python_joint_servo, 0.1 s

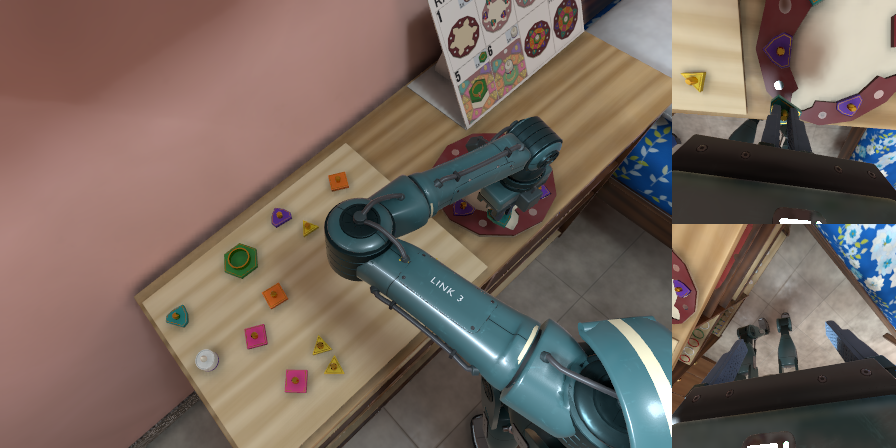R joints 106 52 -89 121 -75 97 -110, 371 -190 1052, 0 0 -100, 0 -100 0, 110. L joints 88 49 -98 115 85 -82 95, 405 186 903, 0 -1 -100, 48 -88 0, 11. Torso joints 389. Base. Camera 37 441 1668, 45 7 -89, -8 -99 -11
right.servo_j([1.842, 0.908, -1.546, 2.104, -1.305, 1.690, -1.928])
right.gripper.move(0.110)
left.servo_j([1.534, 0.860, -1.704, 2.006, 1.488, -1.431, 1.654])
left.gripper.move(0.011)
torso.move(0.389)
base.move(0.000, 0.000, 0.000)

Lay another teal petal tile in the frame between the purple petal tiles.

right.servo_j([1.842, 0.908, -1.546, 2.104, -1.304, 1.690, -1.927])
left.servo_j([1.490, 0.759, -1.710, 1.929, 1.453, -1.405, 1.700])
left.gripper.move(0.008)
